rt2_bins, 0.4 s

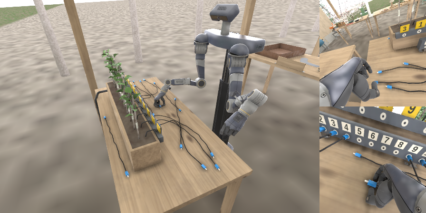R 516 -149 -4, 3 39 -92, 100 -6 0, 15, tips 17 26 105, 17 68 107, 7 43 74, -10 40 66, -21 39 60. L 423 543 219, 10 -28 -95, -94 -34 0, 16, tips 17 -25 107, 17 -68 107, 7 -44 74, -10 -40 66, -21 -39 59. Base. Camera 990 1062 854, -30 -78 -55, -92 39 -5

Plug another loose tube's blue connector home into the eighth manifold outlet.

0 128 128 129 128 128 128 236 128 130 128 129 123 128 128 128 128 128 128 128 128 128 128 128 128 128 128 128 128 213 128 128 128 128 128 128 128 128 128 128 128 128 128 128 128 128 128 128
